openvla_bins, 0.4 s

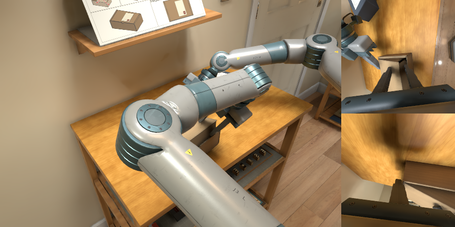R 21 14 956, -62 78 8, 61 54 -57, 0. L 125 40 855, -32 47 82, 62 76 -19, 46. Base. Camera 668, -3 -78 -62

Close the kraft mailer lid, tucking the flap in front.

161 84 152 135 127 131 0 131 137 131 90 152 99 83 128 128 128
